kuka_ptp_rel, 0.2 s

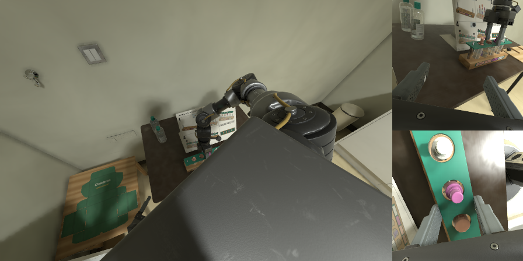R joints 57 50 -106 101 -56 -16 69, 321 -343 98, -19 8 -98, -90 38 21, 49. L joints 7 36 -82 100 18 7 -161, 295 24 148, 47 -86 -22, -88 -48 0, 83. Torso joints 929. Base. Head -44 54. Camera 102 -51 865, 42 -41 -81, -70 -72 0

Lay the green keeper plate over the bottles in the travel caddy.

R: PTP_REL {A1 -0.37, A2 -0.39, A3 0.00, A4 -0.79, A5 0.37, A6 0.05, A7 -0.40}
R: GRIP(43.6)
